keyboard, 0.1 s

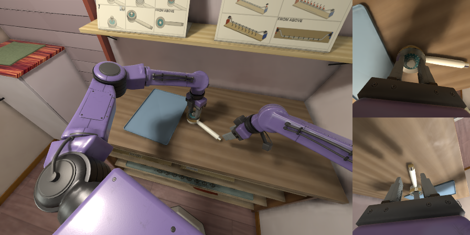R 239 526 335, -29 91 31, -72 0 -69, 48. L 96 564 487, 0 100 0, 67 0 -74, 38. Base. Head 33 51. Camera 622, 0 78 63, 100 0 0

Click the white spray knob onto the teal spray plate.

L> a1 r9 s2 z22
